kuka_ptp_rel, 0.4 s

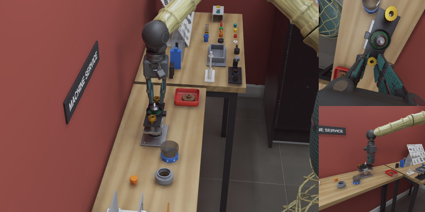R joints 131 29 52 104 -58 -70 -34, 717 -87 134, 0 -1 -100, 100 2 0, 23. Torso joints 498. Camera 586 1256 1002, 8 -83 -56, -100 -9 -1

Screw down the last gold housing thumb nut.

PTP_REL {A1 4.70, A2 -3.85, A3 -7.06, A4 -0.12, A5 5.91, A6 4.63, A7 37.06}
GRIP(18.7)
